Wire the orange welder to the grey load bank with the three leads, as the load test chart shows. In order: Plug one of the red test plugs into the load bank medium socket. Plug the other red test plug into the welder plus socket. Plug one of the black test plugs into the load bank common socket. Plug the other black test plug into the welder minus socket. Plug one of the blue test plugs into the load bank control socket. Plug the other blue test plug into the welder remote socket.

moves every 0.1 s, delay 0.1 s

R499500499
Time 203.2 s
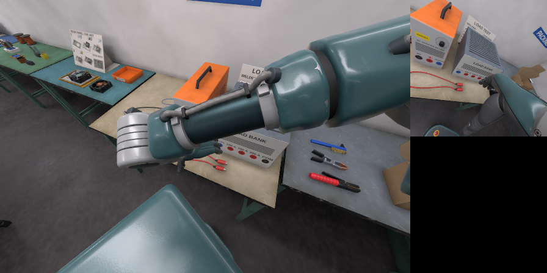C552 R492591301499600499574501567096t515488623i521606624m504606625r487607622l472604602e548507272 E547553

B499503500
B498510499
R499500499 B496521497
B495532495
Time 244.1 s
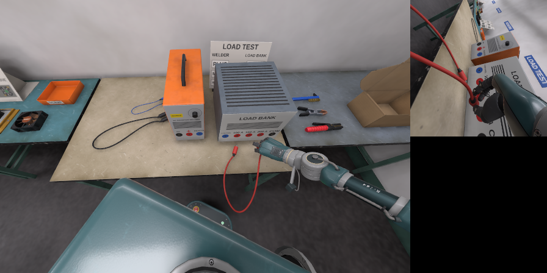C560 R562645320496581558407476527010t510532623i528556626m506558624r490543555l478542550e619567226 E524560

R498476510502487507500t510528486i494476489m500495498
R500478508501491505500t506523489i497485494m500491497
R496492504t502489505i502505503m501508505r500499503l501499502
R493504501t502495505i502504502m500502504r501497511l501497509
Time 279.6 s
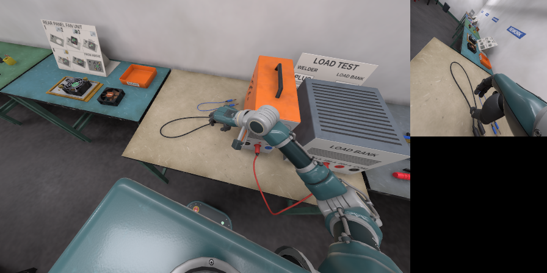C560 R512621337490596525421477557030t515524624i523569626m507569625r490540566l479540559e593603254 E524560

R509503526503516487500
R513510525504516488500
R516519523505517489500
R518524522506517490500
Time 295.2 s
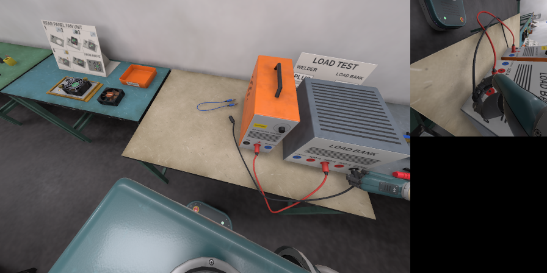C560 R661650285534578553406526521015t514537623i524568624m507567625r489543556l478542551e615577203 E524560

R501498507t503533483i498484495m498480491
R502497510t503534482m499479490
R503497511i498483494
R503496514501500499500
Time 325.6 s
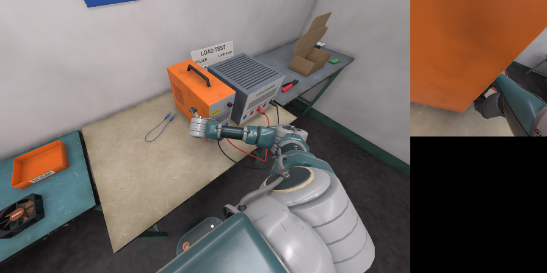C554 R510651358488597521591502542015t511540623i523568625m505572625r490543556l478542551e571598315 E468555

R503499495
hold
hold
hold
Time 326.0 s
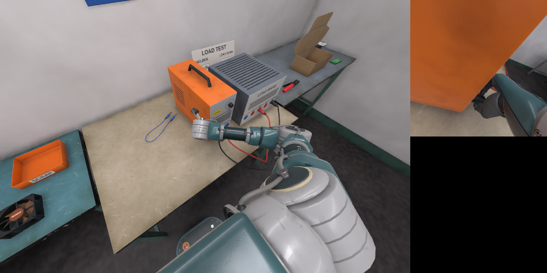C555 R511651357487597521591502542015t513540623i524568625m506572625r490543556l478542551e573598313 E468555

R501499497t503520492i499490498m500490497
Rt499500500i500499500m500499500
Rt500499500i500501500m500501500
Rt500499500i500502500m499502500
Rt500499499m500502499
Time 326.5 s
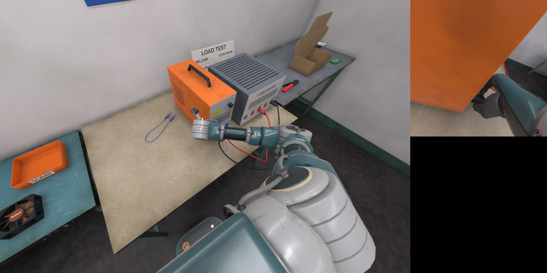C555 R511651357487597521590502543019t513537624i524569625m506573626r490543556l478542551e573597313 E468555

Rt500499500i500503500m500502500
Rt500486500i500509500m500508500r500498503l501498502
Rt501484500i500507500m500506500r500497504l500499503
Rt502487500i500504500m500503500r500498507l501498506
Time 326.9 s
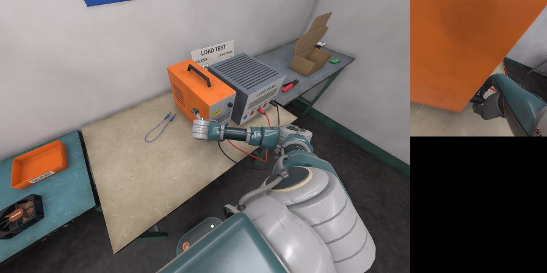C555 R511651357488597521591502542027t513533624i524573625m506576625r490542557l478541551e573598314 E468555

Ri500499500m500498500l500499504
R499493497i500497500m500496500r500500504
R499483495t500499500m500496500r500500502l500500502
R496476492499496501500m500496500r500500502
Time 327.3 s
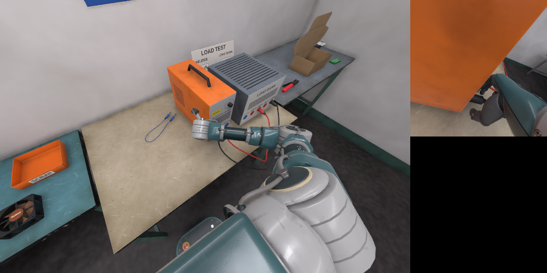C555 R511650356488597521591502542041t515521624i524576625m506578625r490540564l478539557e573597314 E468555

R491477489497491502500
R486483487495486504500r500500501l500500501
R482490486494484505500e506490503
R480494486494483505500
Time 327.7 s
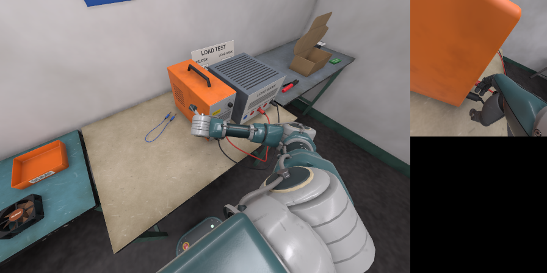C555 R508642353483597516585506552039t515520624i524575625m506574625r490540566l478539558e575595315 E468555

R479495485494484505500l501500501
R480495486494484505500
R480495485494484505500
R480495486494483505500
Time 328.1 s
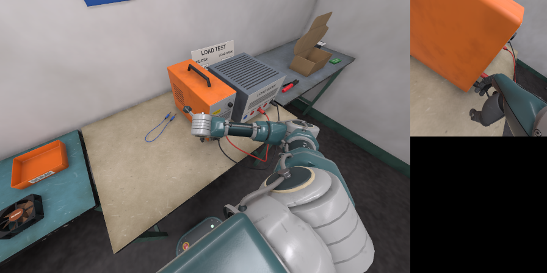C555 R500640347474596503571517569039t515520624i524574625m506574625r490540566l479539559e576592315 E468555

R479495486494483505500
R478495485495485504500
R476493482496488503500
R480493484497493502500
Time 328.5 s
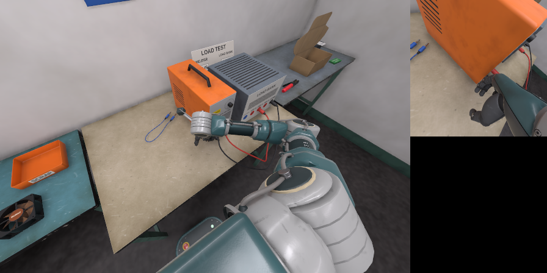C555 R491638341469594489552527581039t515520624i524574625m506574625r490540566l479539560e575592316 E468555

R488495491499497501500
R497498497500499501500
hold
hold
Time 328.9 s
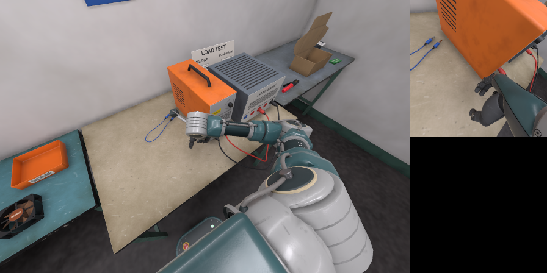C555 R486636337468593485546530584039t515520624i524574625m506574625r490540566l479539560e572594317 E468555

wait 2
Rt500499501i499501501m500499500
Rt500492502i498509502m499492497
Rt500481502i495520502m499478480
Rt501474499i495524499m500472460
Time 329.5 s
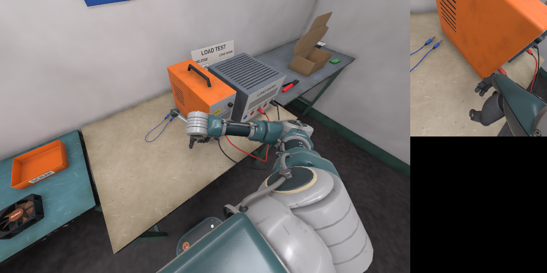C555 R486636337467593485546530584042t514518625i523577626m506572625r490540566l479539560e572594317 E468555

Rt501477497i494521496m501480456
Ri496511496
Rt500493498m501498491
Ri499502499m500500497
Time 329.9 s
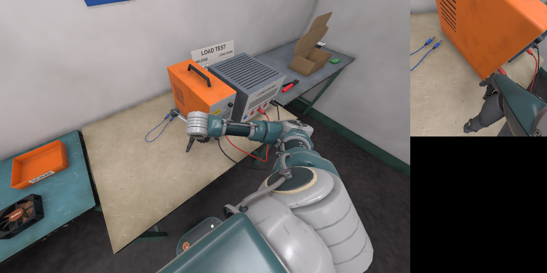C555 R486636337467593485546530584069t515489623i516604624m506543576r490540566l479539560e572594317 E468555

hold
R499500499t500508502i499490502
R496500501t500514502i500484502m500500499
R494500503t500515500i500483496e495499503
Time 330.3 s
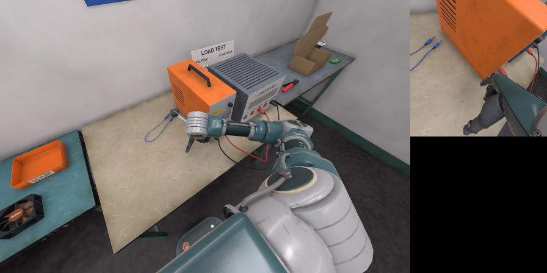C555 R486636337467593485546530583065t515492624i515600625m506544575r490540566l479539560e572594317 E468555

R495500502t500512496i500488491e496498503
Rt500510489i501489483
Rt501511484i501490487
Rt500509486i501490492
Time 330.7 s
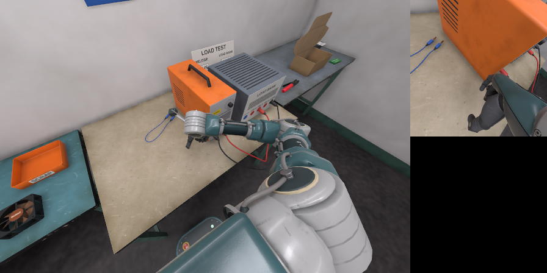C555 R485636338467593485546530584037t516510618i516580612m506543574r490540566l479539560e571594318 E468555

Rt501511492i501490498
Rt501511497i501495500
Rt501511499i500495500
Rt500501499i500498499
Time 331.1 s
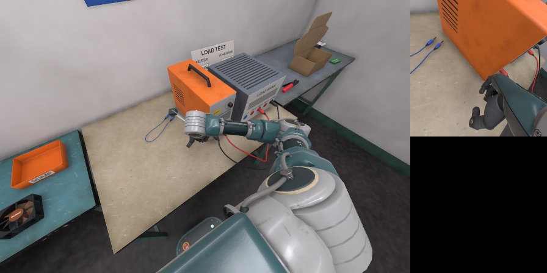C555 R485636339467593485546530584017t517525606i517569608m506543574r490540566l479539560e571594318 E468555

Rt500504498i501490496m500500497r500500498l500500498
Rt500498500i500498500m500501500r500500501l500499500
Rt501502500m500500501r500500501
Rt500501500i500499501m500500501r500500501l500500501
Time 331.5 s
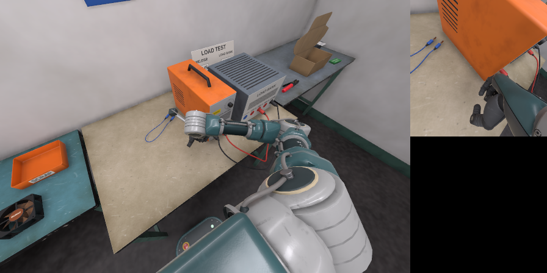C555 R485636339467593485546530584014t517526606i518565607m506544574r490540566l479539559e571594318 E468555

Rt500499501i500501501m500500501
R499500499t500502500i500498500
R496500501501498500500t500501501i500502501
R490500504502494500500i500501500e496504500
R484500507503490501500e492508499
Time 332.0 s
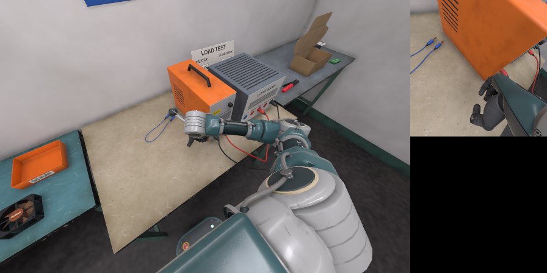C555 R484636339467593485545530584012t517528606i518565608m506544574r490540566l479539560e571594318 E468555

R477500510505487501500e488512498
R472500514507484501500e484514498
R468499517509481501500e481516497
R466500519511478500500e478518496
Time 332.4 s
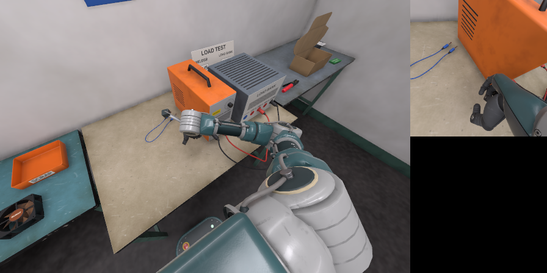C555 R476637343469594485530525592012t517528607i518566608m506544575r490540566l479539560e565599318 E468555

R464499521513476498500e475520494
R463499522515475496500e472521493
R463499523517475494500e470522491
R465501522518475492500e469522489
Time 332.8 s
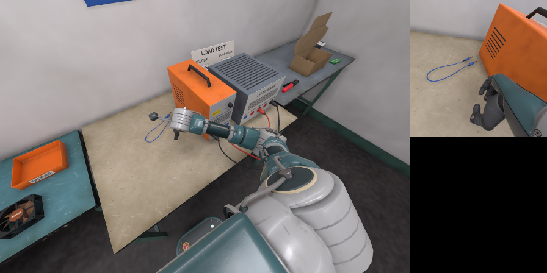C555 R462637352475597491499509600012t517528607i518566608m506544575r490540566l479539560e555606316 E468555

R467502521519476490500e468520487
R470502520520477489500e468519486
R473502519520479487500e469517485
R476504516519480486500e470515485
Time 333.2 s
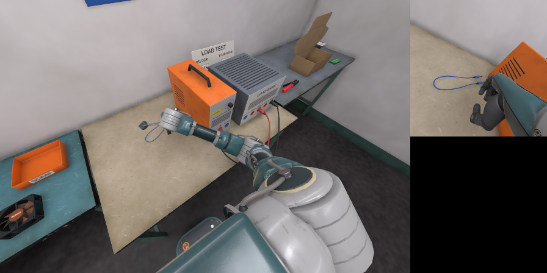C555 R450637362488599510466487593012t517528607i518566608m506544575r490540566l479539560e542614312 E468555

R478504514517482486500e472513485
R481504511516484486500e474511485
R484503508514487487500e477509487
R487503506512489489500e481507489
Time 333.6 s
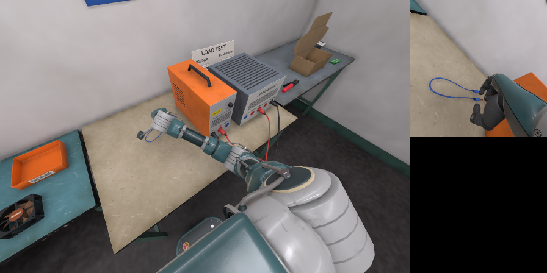C555 R441639370502595531440476576012t517528607i518566608m506544575r490540566l479539560e531619306 E468555

R489503504509491491500e485505491
R492502502507494493500e489503493
R496501500504497496500e494501496
R498500499502498498500e498501499
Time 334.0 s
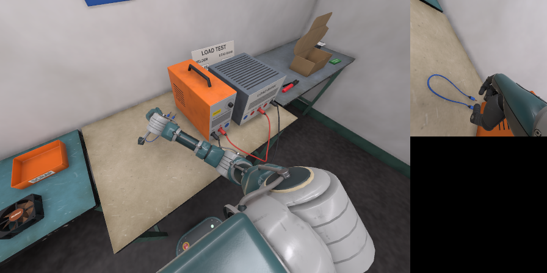C555 R437640373510589544428476565012t517528607i518566608m506544575r490540566l479539560e524621302 E468555

hold
hold
hold
R504503509500499499500
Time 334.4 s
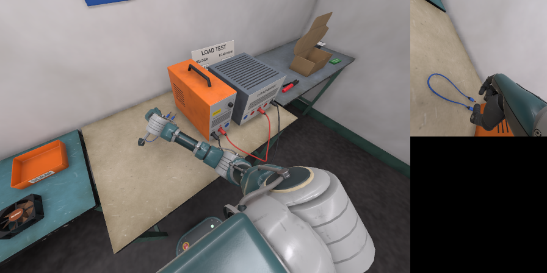C555 R437640373510588546426476563012t517528607i518566608m506544575r490540566l479539560e524622302 E468555

R509507520499497497500
R514510532499494494500
R515510538498491491500
R517510542498489489500
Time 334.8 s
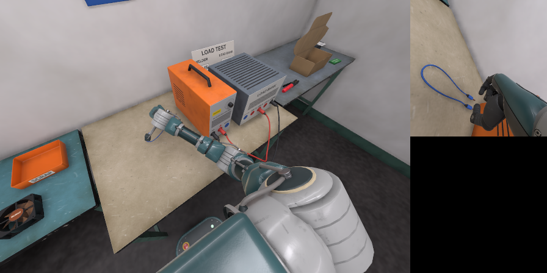C555 R441643382513588546421481559012t517528607i518566608m506544575r490540566l479539560e525619306 E468555

R517510543497487489500
R516512538498488490500
R514513532498490491500
R508518519499494494500
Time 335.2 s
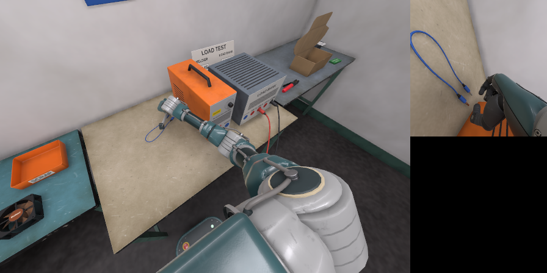C555 R448648398519587546411496545012t517528607i518566608m506544575r490540566l479539560e526609316 E468555

R504518510
R501515502
R501506500
hold
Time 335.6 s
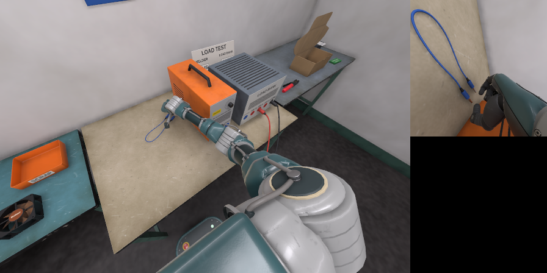C555 R450655403521587546409500542012t517528607i518566608m506544575r490540566l479539560e524607319 E468555

hold
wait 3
R498501499
R497503499
R496505499
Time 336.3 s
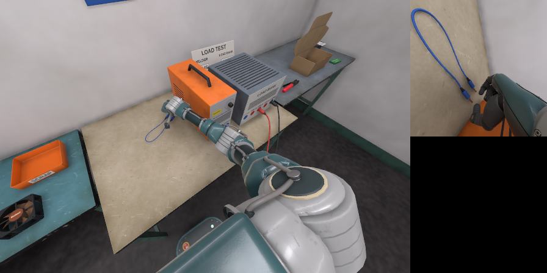C555 R449655403521587546409499542012t517528607i518566608m506544575r490540566l479539560e524607319 E468555

R497505499
R497504499
R497504500
R496504500
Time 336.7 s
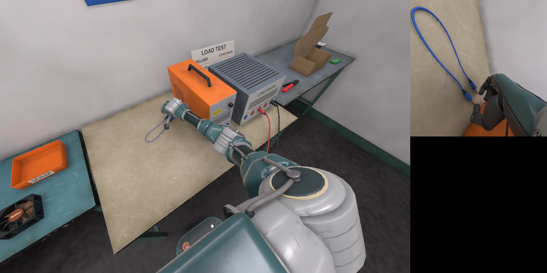C555 R448657403521587546409499542012t517528607i518566608m506544575r490540566l479539560e522607318 E468555

R496504500
R496504499500500499500
R497504499
R499504499
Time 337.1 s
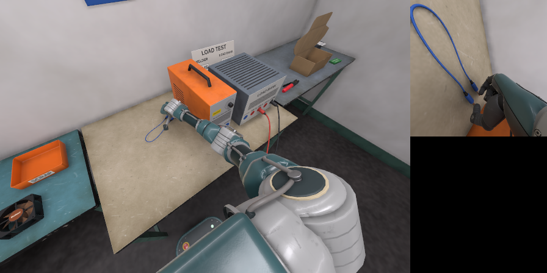C555 R447660404521587546409500542012t517528607i518566608m506544575r490540566l479539560e520606318 E468555

R500505499
R501506498
R501506498
R501505498
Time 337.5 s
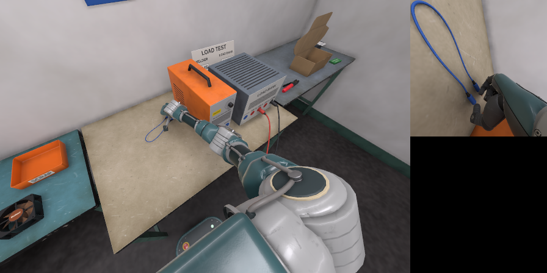C555 R446662404521586546409500542012t517528607i518566608m506544575r490540566l479539560e519606318 E468555

R500505498
R500505498
R501506498
R502505498
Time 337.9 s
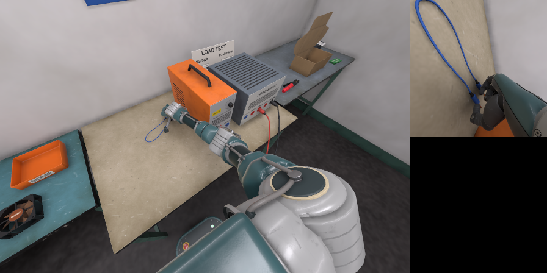C555 R447664404521586545409500542012t517528607i518566608m506544575r490540566l479539560e518607318 E468555

R503503497
R504501496
R505501496
R504502497
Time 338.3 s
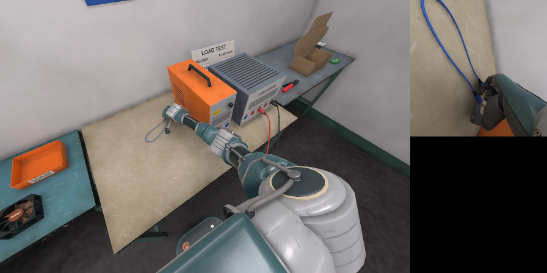C555 R448666403521586546409500542012t517528607i518566608m506544575r490540566l479539560e519608317 E468555

R502503498
R500504498
R500505498
R500506498
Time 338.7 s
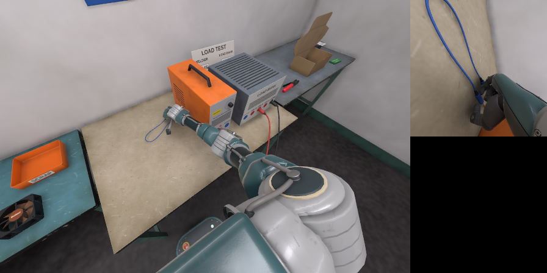C555 R449667403521586546409500542012t517528607i518566608m506544575r490540566l479539560e520608317 E468555

hold
R500499499
hold
hold
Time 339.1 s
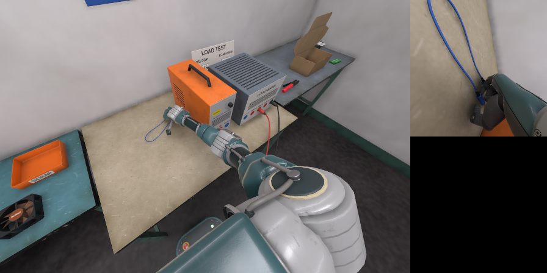C555 R449668403521587545409500542012t517528607i518566607m506544575r490540566l479539560e519608317 E468555

R501499498i499500501
hold
hold
hold
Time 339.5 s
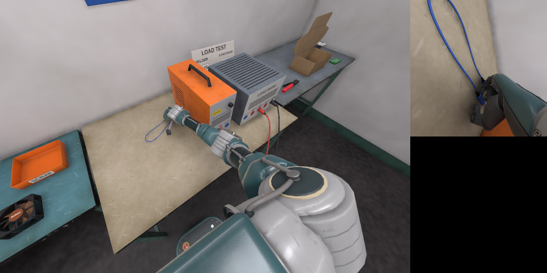C555 R449668403521586546409500542012t517528607i517566608m506544575r490540566l479539560e520608317 E468555

Rt500505500i500495500
Ri501495500
Ri501495500
Ri501495500
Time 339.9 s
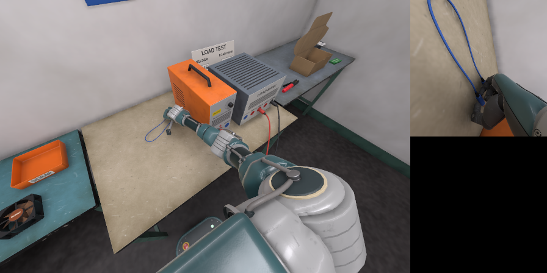C555 R449668403521586546409500542007t517531607i518563608m506544575r490540566l479539560e520608317 E468555

Rt500501500i500495500
Rt500501500i500495500
Ri500499500
Rt501501498i501497498m500500499r500500499l500500499
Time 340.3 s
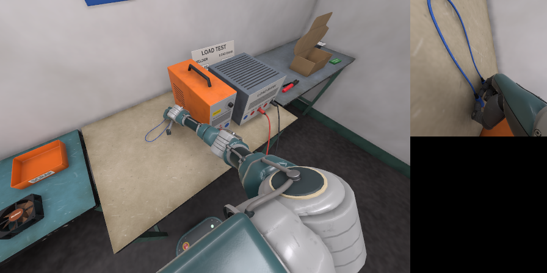C555 R449668403521586546409500542003t517533607i518559608m506544575r490540566l479539560e520608317 E468555

R500501499t501504497i501495497m500500497r500500497l500500497
Rt501506496i501493496l501500497
Rm500500497r500500497
Rt500507497i501493497m500500497r500500497l501501498
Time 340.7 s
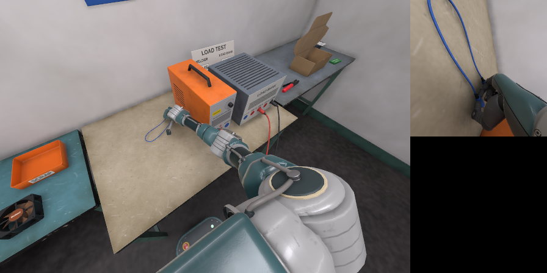C555 R449668403521586545409500542002t518533606i518558607m506544572r490540564l479539557e519608317 E468555

R500500499m500500497r500500497l500500498
R500501499m500500497r500500497l500500498
Rm500500497r500500497l500500498
hold
Rm500500497r500501497l500501498
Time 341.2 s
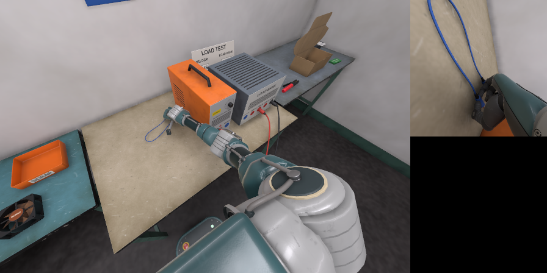C555 R449668403521586546409500542002t517534606i518558607m506544567r490540559l479540553e519608317 E468555

hold
Rm500500497l500501498
Rm500501498r499501499l500501499
hold
R500499498
R498489496r500502499
R495476493
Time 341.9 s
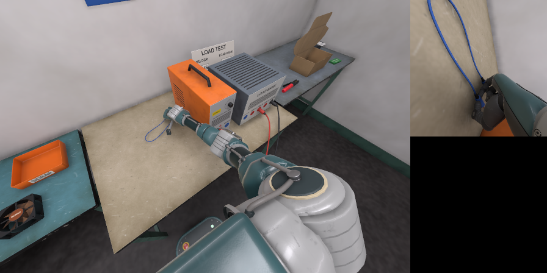C555 R449668403521587545409500542003t517534606i518558607m506545563r490541556l478541551e519608317 E468555

R492460489t500504498i501495498m500500499
R491453486t500502499i500496499
R492448483m500500501r500500501
R494446481t501504498i501495498
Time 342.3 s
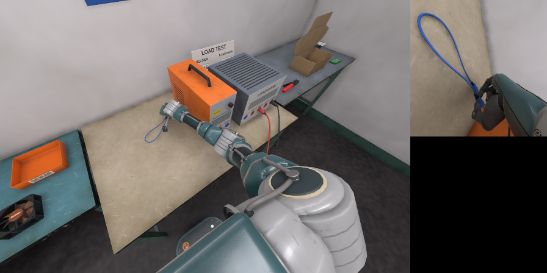C555 R446655399521586546409500542003t517534606i518558608m506545562r490543556l478541551e523608317 E468555

R499447479499496503500i501495497m500500501
R502450478499492507500t500505497i501494496r500500499
R507455478499488510500t500506497i501493496m500500499
R508459477499485511500t500507496
